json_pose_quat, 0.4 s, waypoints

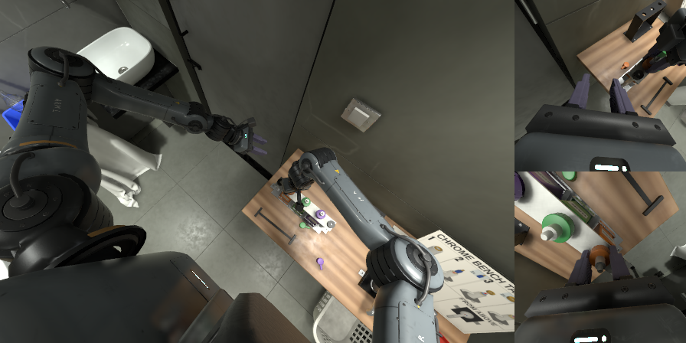R 427 48 1037, 0 0 -100, -79 62 0, 35. L 468 239 1114, 47 -57 -67, -77 -64 0, 38. Base. Camera 200 34 1814, 24 21 -95, 66 -76 0
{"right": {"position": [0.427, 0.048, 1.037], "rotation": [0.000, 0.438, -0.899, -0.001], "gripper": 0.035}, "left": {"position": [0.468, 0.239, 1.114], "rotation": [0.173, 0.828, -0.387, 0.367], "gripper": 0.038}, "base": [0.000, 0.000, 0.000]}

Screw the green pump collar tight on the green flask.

{"right": {"rotation": [0.000, 0.430, -0.903, -0.001], "gripper": 0.046}}
